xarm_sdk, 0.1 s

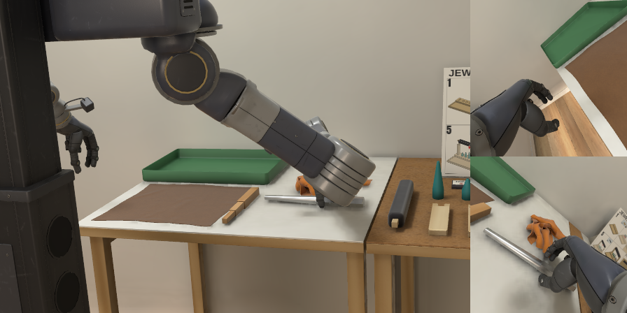R 597 -308 800, 20 -1 -98, 98 -2 20, 38, tips 15 20 124, 24 73 125, 6 73 125, -10 40 66, -21 39 60. L 528 288 882, 0 0 -100, -100 0 0, 43, tips 15 -18 124, 24 -76 125, 6 -76 125, -10 -40 66, -21 -39 60. Base. Camera -895 -644 1281, 91 34 -24, 33 -94 -7
right.set_servo_cartesian([597.0, -308.1, 800.3, 168.3, 0.2, 88.8])
right.set_gripper_position(339)
right.move_thumb(14.9, 20.1, 124.2)
right.move_index(23.6, 73.5, 125.5)
right.move_middle(6.2, 73.2, 125.1)
right.move_ring(-10.0, 40.0, 66.2)
right.move_little(-21.4, 39.3, 59.6)
left.set_servo_cartesian([527.8, 288.3, 882.0, -179.8, -0.1, -90.0])
left.set_gripper_position(384)
left.move_thumb(15.2, -17.7, 124.2)
left.move_index(23.6, -75.9, 125.5)
left.move_middle(6.0, -76.2, 125.2)
left.move_ring(-9.9, -39.8, 65.8)
left.move_little(-21.4, -39.5, 59.6)
base.move(0.0, 0.0, 0.0)

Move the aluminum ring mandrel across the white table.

right.set_servo_cartesian([597.0, -308.1, 795.7, 168.2, 0.2, 88.8])
right.set_gripper_position(294)
right.move_thumb(14.9, 24.1, 124.2)
right.move_index(23.6, 68.5, 125.5)
right.move_middle(6.2, 69.2, 125.1)
right.move_ring(-10.1, 40.2, 65.4)
right.move_little(-20.8, 39.2, 58.9)
left.set_servo_cartesian([528.3, 288.0, 881.7, -179.9, -0.1, -90.0])
left.move_thumb(15.3, -17.4, 124.5)
left.move_index(23.6, -75.3, 125.6)
left.move_middle(6.3, -75.9, 125.3)
left.move_ring(-10.0, -39.8, 65.3)
left.move_little(-20.9, -39.7, 59.9)
base.move(0.0, -0.1, 0.0)
